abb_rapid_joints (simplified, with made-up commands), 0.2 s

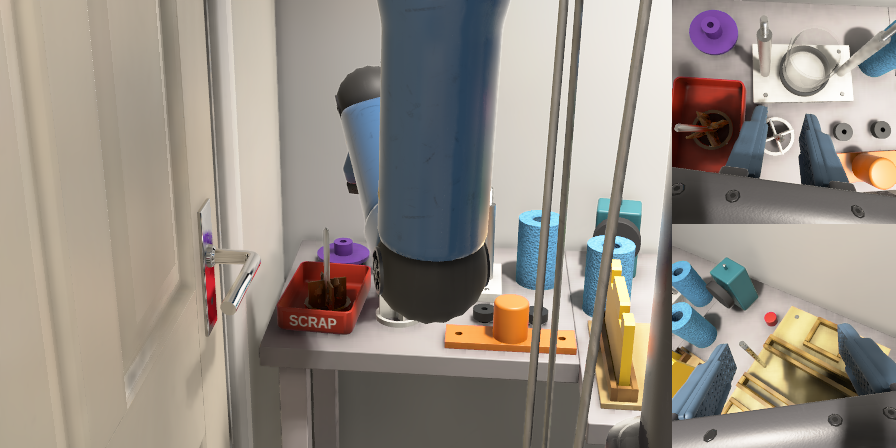R joints 19 6 103 42 -79 125, 581 -234 196, 60 49 -63, 63 -78 -1, 94. L joints 15 -2 109 15 -77 154, 526 280 134, 54 -11 -83, -19 -98 0, 32. Torso joints 816. Base. Camera -775 181 666, 91 13 -38, 13 -99 -1
T_ROB_R: MoveAbsJ [19.2,6.0,102.7,42.4,-79.4,125.4], v10, fine, tool0;
T_ROB_R: g_MoveTo 94.0;
T_ROB_L: MoveAbsJ [15.3,-2.3,109.4,14.7,-76.7,154.3], v10, fine, tool0;
T_ROB_L: g_MoveTo 31.5;
Set_torso [816.0];
Set_base [0.0,0.0,0.0];

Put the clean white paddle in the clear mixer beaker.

T_ROB_L: MoveAbsJ [15.2,-2.9,106.5,14.9,-73.4,153.4], v150, fine, tool0;
Set_base [0.0,-0.1,0.0];
